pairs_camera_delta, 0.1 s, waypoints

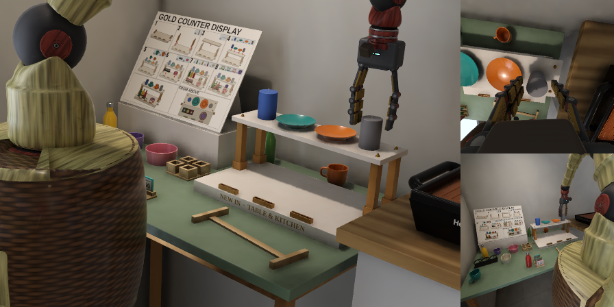R 322 -80 1611, -6 95 31, 84 22 -50, 66. Base. Camera 635, 5 -95 -32

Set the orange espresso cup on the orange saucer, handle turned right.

position x=+0 y=-18 z=-5 rotation rx=+0.1 ry=+0.1 rz=-0.2 | base forward=+0 left=+0 turn_left=+0.1
